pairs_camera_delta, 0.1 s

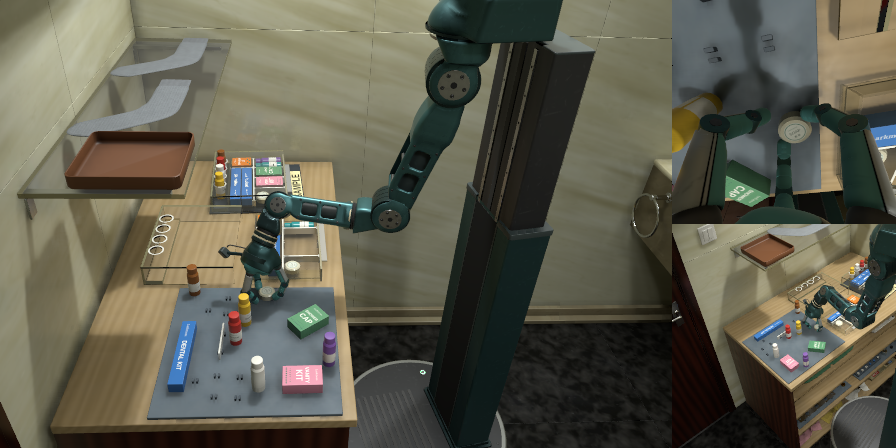R -186 176 1466, -4 82 57, 60 -44 67, 43, tips 0 -26 151, 27 16 152, -27 16 152. Base. Camera 1014, 4 -82 -57

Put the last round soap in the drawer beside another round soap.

position x=+2 y=-16 z=-9 grip=-15 thumb thumb_x=+0 thumb_y=+0 thumb_z=+0 index index_x=-6 index_y=-3 index_z=-2 middle middle_x=+5 middle_y=-4 middle_z=-2
